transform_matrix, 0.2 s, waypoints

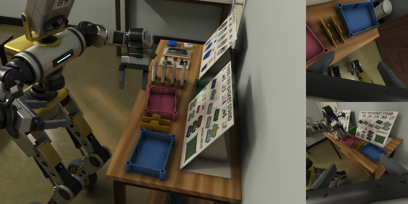R 321 -289 309, 31 86 -41, 94 -33 3, 110. L 367 107 191, 22 -49 -84, -38 -84 39, 110. Base. Camera 909 -804 920, -35 72 -60, 88 47 4
right matrix: 0.113 0.943 0.314 0.321 0.392 -0.333 0.857 -0.289 0.913 0.026 -0.408 0.309; gripper: 0.110
left matrix: 0.901 -0.376 0.216 0.367 -0.233 -0.840 -0.491 0.107 0.366 0.392 -0.844 0.191; gripper: 0.110
base: 0.000 0.000 0.000

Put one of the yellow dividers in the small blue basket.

right matrix: 0.113 0.943 0.314 0.321 0.392 -0.333 0.858 -0.290 0.913 0.026 -0.407 0.309
left matrix: 0.891 -0.236 0.387 0.398 -0.130 -0.951 -0.281 0.102 0.434 0.200 -0.878 0.191
